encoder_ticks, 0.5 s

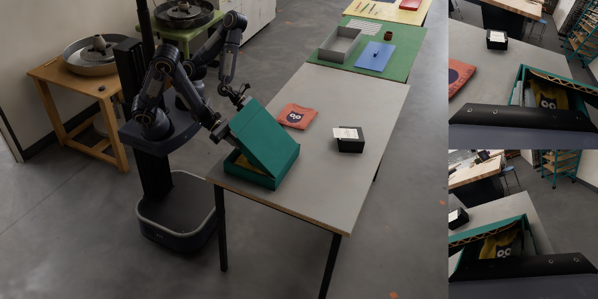R joints -26 36 -8 134 -145 54 165, 496 -126 177, 88 -6 -47, -15 -98 -15, 3. L joints -4 38 18 133 -143 62 151, 501 111 176, 88 2 -47, 11 -98 16, 3. Torso joints 533. Base. Camera 1094 -1230 1221, -40 65 -65, 87 49 -4
1754,2454,1961,3576,400,2663,3929,3,2001,2482,2256,3561,421,2754,3770,3,533,0,0,2048

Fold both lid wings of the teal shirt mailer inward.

1845,2583,2036,3612,307,2902,4008,4,2005,2608,2221,3596,288,2954,3873,4,533,0,0,2048
